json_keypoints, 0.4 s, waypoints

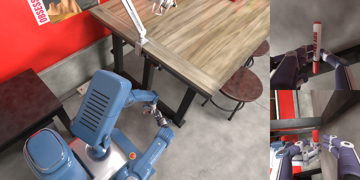R 654 47 140, 41 90 -17, -8 -15 -99, 39, tips 0 -29 145, 12 28 146, -12 28 146. L 631 98 132, 0 1 -100, 45 89 0, 11, tips 0 18 145, 12 -10 146, -12 -9 147. Camera -26 -311 1491, 43 40 -81, 71 -70 3
{"right": {"points": [605.2, -60.4, 160.5, 656.8, 51.6, 169.7, 652.1, 42.8, 111.2], "thumb": [0.0, -28.7, 145.0], "index": [11.5, 27.8, 146.5], "middle": [-11.5, 27.6, 146.4]}, "left": {"points": [631.3, 96.7, 251.7, 637.7, 111.2, 131.8, 623.8, 83.8, 131.7], "thumb": [0.0, 18.5, 145.1], "index": [11.5, -10.0, 146.2], "middle": [-11.5, -8.6, 146.6]}}

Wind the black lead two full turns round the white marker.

{"right": {"points": [610.8, -48.3, 157.9, 661.9, 63.0, 162.2, 658.7, 55.0, 112.6], "thumb": [0.0, -24.7, 145.0], "index": [11.5, 22.8, 146.5], "middle": [-11.5, 22.6, 146.4]}, "left": {"points": [631.3, 96.7, 251.8, 635.3, 106.4, 131.8, 626.2, 88.6, 131.7], "thumb": [0.0, 3.2, 138.9], "index": [11.5, 1.8, 141.3], "middle": [-11.5, 4.2, 140.9]}}
